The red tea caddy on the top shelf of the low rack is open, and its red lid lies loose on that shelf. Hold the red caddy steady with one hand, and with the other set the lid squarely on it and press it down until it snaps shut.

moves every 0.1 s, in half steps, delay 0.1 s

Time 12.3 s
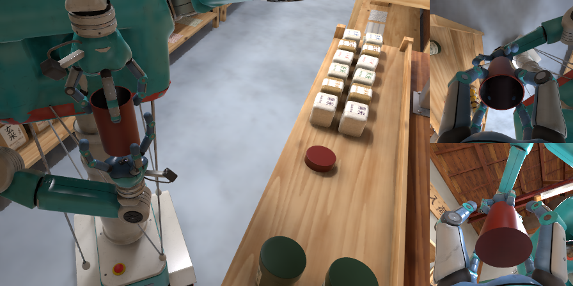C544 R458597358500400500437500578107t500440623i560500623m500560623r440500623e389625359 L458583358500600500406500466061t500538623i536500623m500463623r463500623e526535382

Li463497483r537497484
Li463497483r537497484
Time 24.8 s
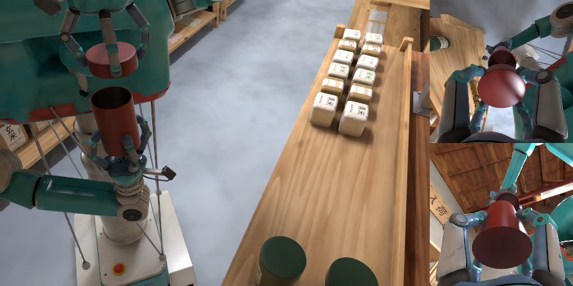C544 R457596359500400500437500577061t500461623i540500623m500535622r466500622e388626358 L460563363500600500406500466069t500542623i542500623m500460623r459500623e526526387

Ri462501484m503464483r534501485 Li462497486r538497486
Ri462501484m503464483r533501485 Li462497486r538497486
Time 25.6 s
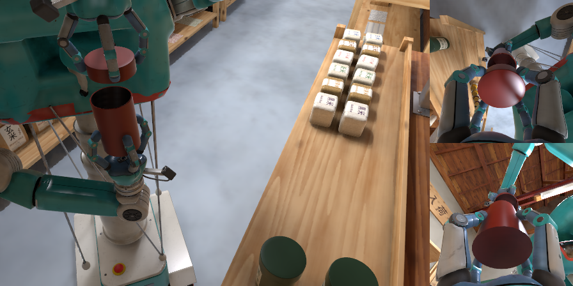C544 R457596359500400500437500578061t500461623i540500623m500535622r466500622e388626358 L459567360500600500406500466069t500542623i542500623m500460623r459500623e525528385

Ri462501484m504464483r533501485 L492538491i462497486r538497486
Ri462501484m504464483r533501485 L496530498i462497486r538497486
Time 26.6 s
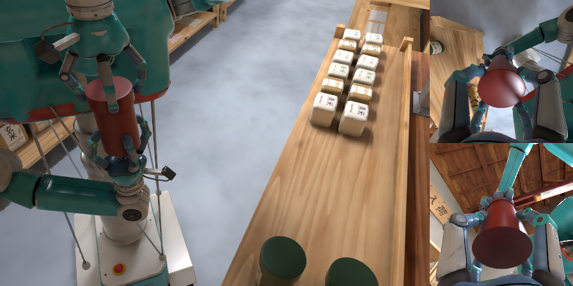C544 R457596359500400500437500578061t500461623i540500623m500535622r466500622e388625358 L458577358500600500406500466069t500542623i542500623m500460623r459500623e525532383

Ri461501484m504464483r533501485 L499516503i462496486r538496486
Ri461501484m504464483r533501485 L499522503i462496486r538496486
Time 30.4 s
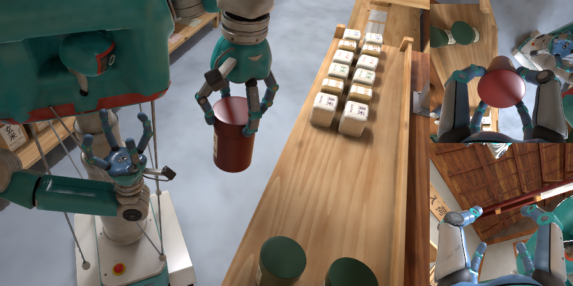C544 R457596359500400500437500578086t500451623i550500623m500550623r451500623e388626358 L513583348500600500406500466069t500542623i542500623m500460622r459500623e553542409

L581570488
L580570486
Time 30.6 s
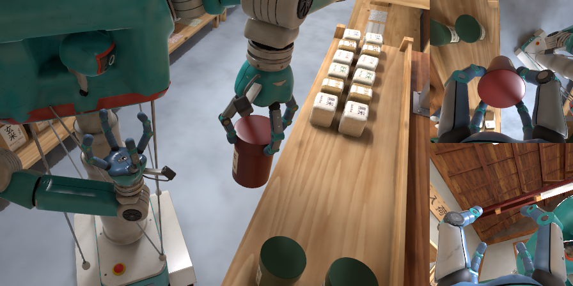C544 R457596359500400500437500578086t500451623i550500623m500550623r451500623e388626358 L522591346500600500406500466069t500542623i542500623m500460622r459500623e555546411

L580572486
L581570488
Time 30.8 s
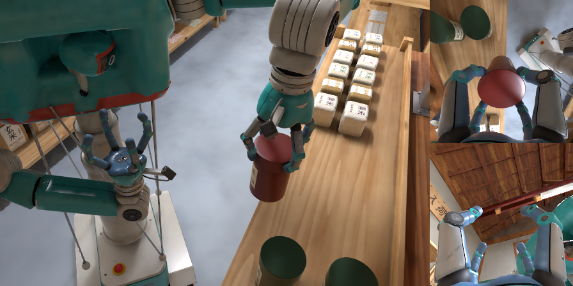C544 R457596359500400500437500578086t500451623i550500623m500550623r451500623e388626358 L530599345500600500406500466069t500542623i542500623m500460622r459500623e556550413

L581570488500500500500
L576568488
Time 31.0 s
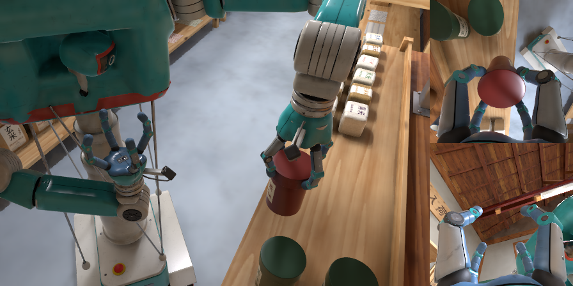C544 R457596359500400500437500578086t500451623i550500623m500550623r451500623e388626358 L539607343500600500406500466069t500542623i542500623m500460622r459500623e557554413

L569566487
L549560492
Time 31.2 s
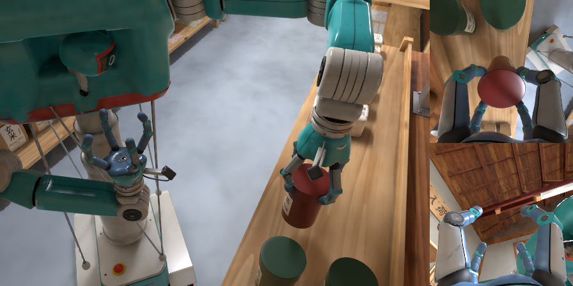C544 R457596359500400500437500578086t500451623i550500623m500550623r451500623e388626358 L548615342499600500406500466069t500542623i542500623m500460622r459500623e558558413

L527554496
L513542499
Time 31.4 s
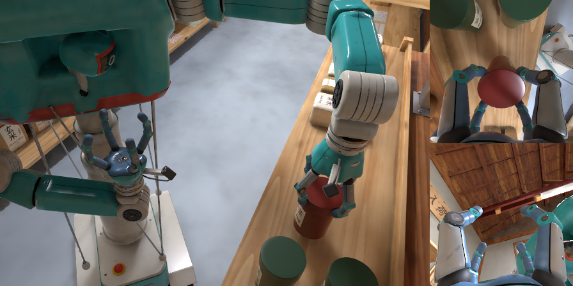C544 R457596359500400500437500578086t500451623i550500623m500550623r451500623e388626358 L552620341500600500406500467069t500542623i542500623m500460622r459500623e558559413

L504528500
L500512500
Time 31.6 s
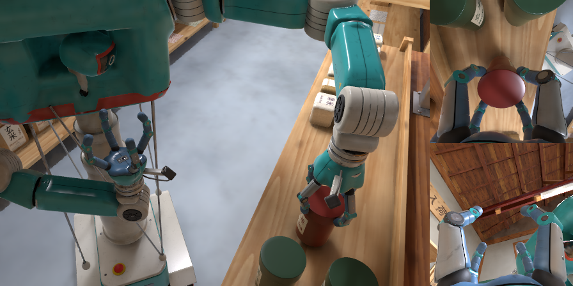C544 R457596359500400500437500578086t500451623i550500623m500550623r451500623e388626358 L554627341500600500406500467069t500542623i542500623m500460622r459500623e557563412

hold
hold
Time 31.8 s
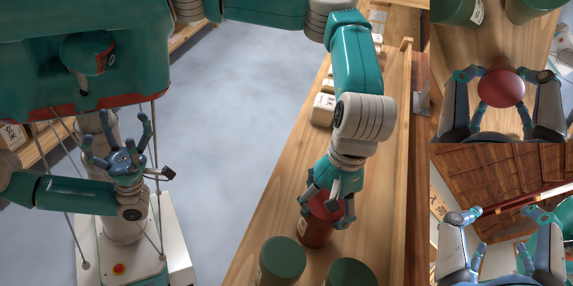C544 R457596359500400500437501578086t500451623i550500623m500550623r451500623e388626358 L554627341500600500406500467069t500542623i541500623m500460622r459500623e557563412

hold
L497502502
hold
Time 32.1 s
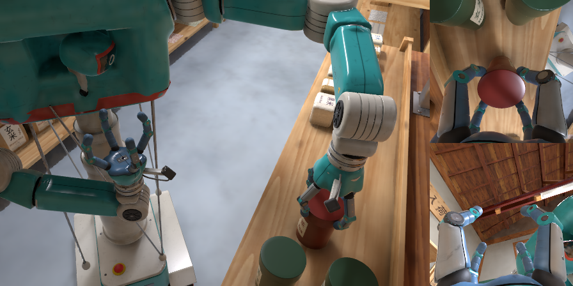C544 R457596359500400500437500578086t500451623i550500623m500550623r451500623e388626358 L554627341500600500406500467069t500542623i542500623m500460622r459500623e557563412

R500498500
hold
R500498500
hold
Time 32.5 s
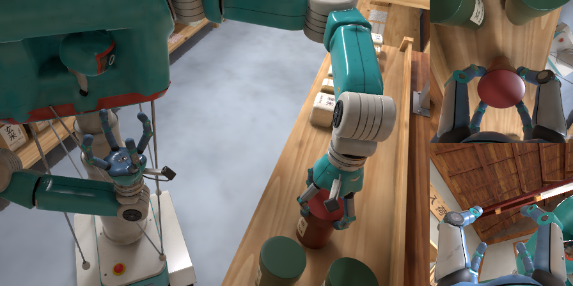C544 R457596359500400500437500578086t500451623i550500623m500550623r451500623e388626358 L554627341500600500406500467069t500542623i542500623m500460622r459500623e558563412

R500498500
Lt500480495i470500491m500530491r530500490
L498504501t500493499i489500499m500511499r511500499
L498506501t500501500i501500500m500499500r499500500
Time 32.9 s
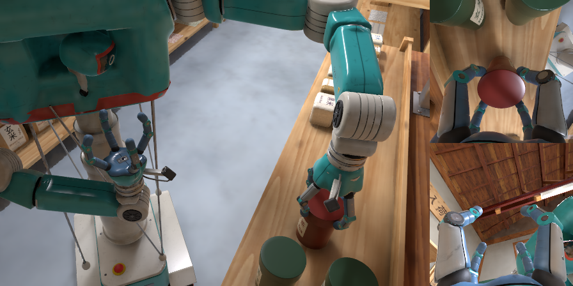C544 R457596359500400500437500578086t500451623i550500623m500550623r451500623e388626358 L554627341500600500406500467070t500542623i542500623m500459623r459500623e558563412

L498504501t500502500i502500500m500498500r498500500
L498500501t500503500i503500500m500497500r497500500
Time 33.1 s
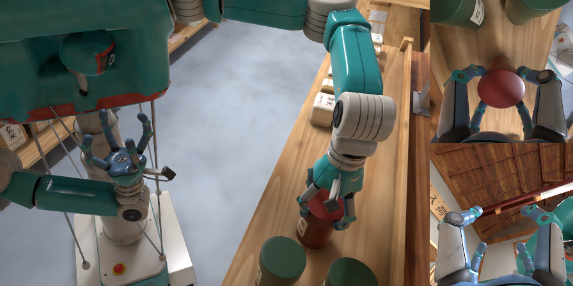C544 R457596359500400500437501578086t500451623i550500623m500550623r451500623e388626358 L554628341500600500406500467073t500544623i544500623m500457623r457500623e557563412

L498482504t500504500i503500500m500497500r497500500
L496462505t500512500i511500500m500488500r487500500
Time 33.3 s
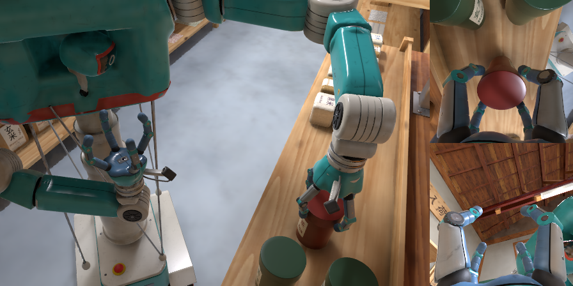C544 R457596358500400500437500577086t500451623i550500623m500550623r451500623e388626358 L554628341500600500406500467076t500545623i545500623m500456623r456500623e557563412

L495444507i512500500m500488500
L492432514i509500500
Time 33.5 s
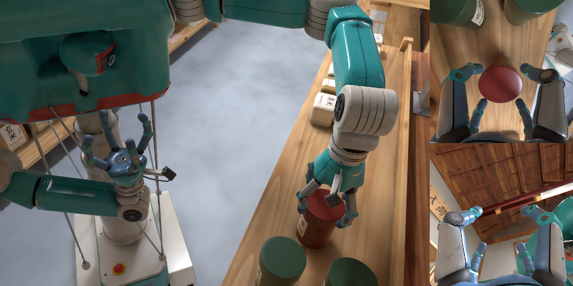C544 R457596358500400500437500577086t500451623i550500623m500550623r451500623e388626358 L553621341500600500406500466093t500554623i552500623m500448623r447500623e558560413

L482428529
L471430542m500498500
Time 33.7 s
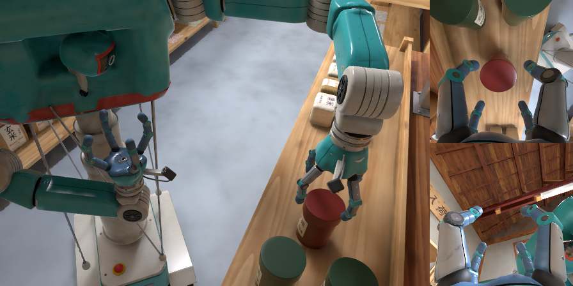C544 R457596358500400500437500578086t500451623i550500623m500550623r451500623e388626358 L551614344500600500406500466098t500556623i556500623m500444623r444500623e559556416

L471442545
L472454539
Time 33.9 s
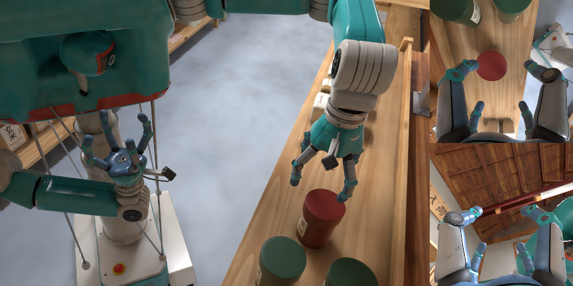C544 R457596358500400500437501578086t500451623i550500623m500550623r451500623e388626358 L549609347500600500406500467099t500556623i556500623m500444623r443500623e559555418

L479468528
L486476520
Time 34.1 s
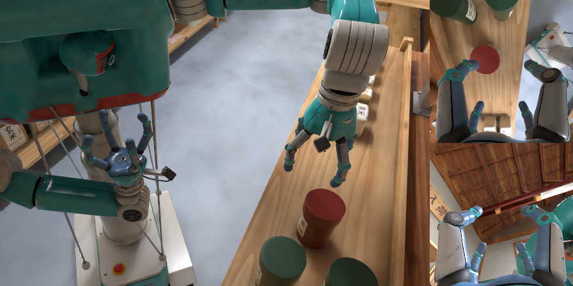C544 R457596358500400500437500578086t500451623i550500623m500550623r451500623e388626358 L546605351500600500406500466099t500556623i556500623m500444623r443500623e560552422

L493486511
hold
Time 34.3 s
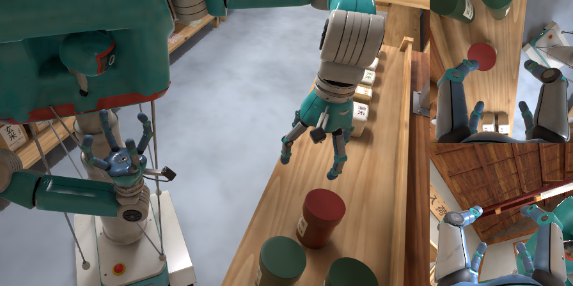C544 R457596358500400500437500578086t500451623i550500623m500550623r451500623e388626358 L545603353500600500406500466099t500556623i556500623m500444623r443500623e560551424

hold
hold
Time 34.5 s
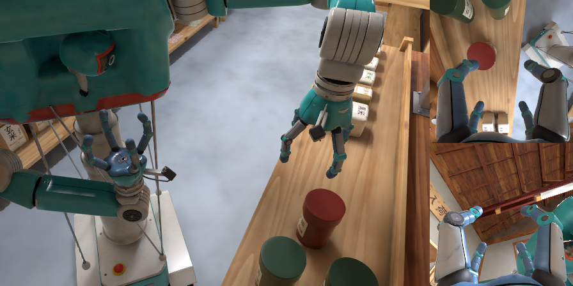C544 R457596358500400500437500578086t500451623i550500623m500550623r451500623e388626358 L545603353500600500406500466099t500556623i556500623m500444623r443500623e560551424

hold
hold
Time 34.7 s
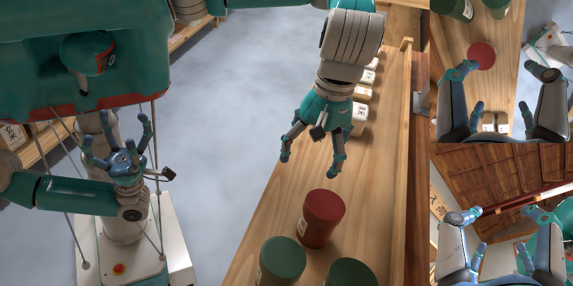C544 R457596358500400500437500578086t500451623i550500623m500550623r451500623e388626358 L545603353500600500406500466099t500556623i556500623m500444623r443500623e560551424

hold
hold
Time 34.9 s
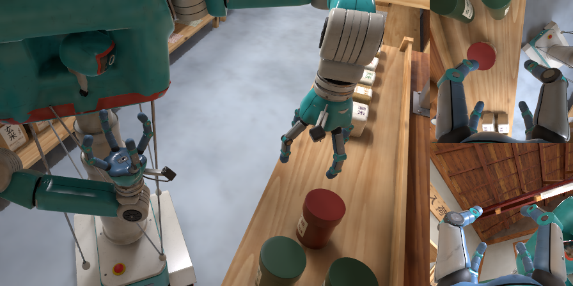C544 R457596358500400500437500578086t500451623i550500623m500550623r451500623e388626358 L545603353500600500406500466099t500556623i556500623m500444623r443500623e560551424

hold
hold
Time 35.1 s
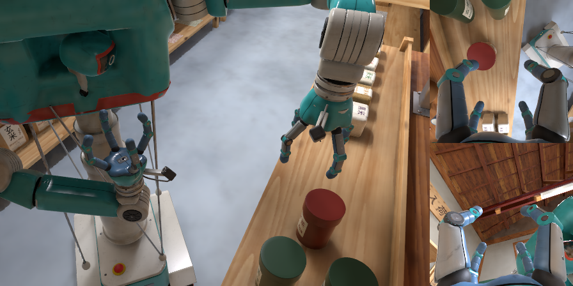C544 R457596358500400500437500578086t500451623i550500623m500550623r451500623e388626358 L545603353500600500406500466099t500556623i556500623m500444623r443500623e560551424

done
